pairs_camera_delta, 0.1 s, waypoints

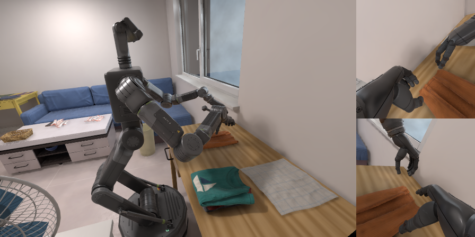R 284 65 1028, 7 80 60, 68 -48 56, 96, tips 26 -5 125, 21 105 124, 4 109 125, -13 115 119, -29 107 100. L 303 -8 1161, 14 97 20, -97 9 24, 34, tips 15 -22 124, 21 -71 125, 4 -71 125, -13 -71 122, -28 -74 110. Base. Camera 1362, -7 -92 -39

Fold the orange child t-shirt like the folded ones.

R: position x=+0 y=+0 z=+0 rotation rx=-0.4 ry=-0.5 rz=-0.6 thumb thumb_x=-11 thumb_y=-4 thumb_z=-1 index index_x=+0 index_y=-1 index_z=+1 middle middle_x=+0 middle_y=-5 middle_z=+0 ring ring_x=+1 ring_y=-10 ring_z=+3 little little_x=+1 little_y=-4 little_z=+2 | L: position x=+0 y=+0 z=-1 rotation rx=+0.3 ry=+0.7 rz=+0.3 grip=+1 thumb thumb_x=+0 thumb_y=+2 thumb_z=+0 index index_x=+0 index_y=-2 index_z=+0 middle middle_x=+0 middle_y=-2 middle_z=+0 ring ring_x=+0 ring_y=-2 ring_z=+0 little little_x=+0 little_y=-2 little_z=+0 | base forward=+0 left=+0 turn_left=+0.0
